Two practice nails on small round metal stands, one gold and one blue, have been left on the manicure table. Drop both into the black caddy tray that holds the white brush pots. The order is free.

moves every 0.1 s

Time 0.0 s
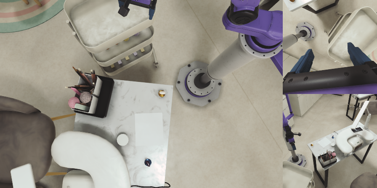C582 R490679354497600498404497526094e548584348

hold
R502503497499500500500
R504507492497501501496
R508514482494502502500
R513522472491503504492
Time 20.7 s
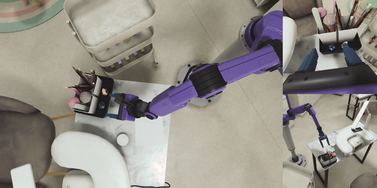C582 R462714272424564512516500599070e534617278

done
